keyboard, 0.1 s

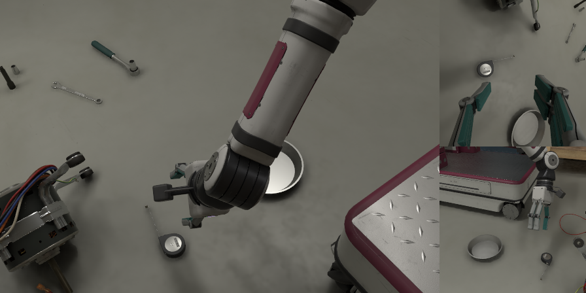R -92 684 416, -37 84 39, -10 -46 88, 73. Camera 847, -4 79 61, 100 5 0

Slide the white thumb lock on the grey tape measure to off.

> a5 f7 s1 k2 q3 j1
